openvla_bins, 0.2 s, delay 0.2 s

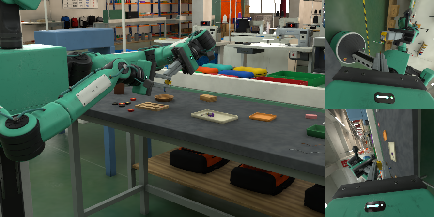R 12 -91 1429, 76 10 64, -19 98 7, 16. L 19 -123 1499, -67 63 -39, -45 -76 -46, 2. Camera 458, -1 -97 -24

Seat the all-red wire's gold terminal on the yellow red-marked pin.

128 128 128 128 128 128 1 126 130 126 129 127 128 0
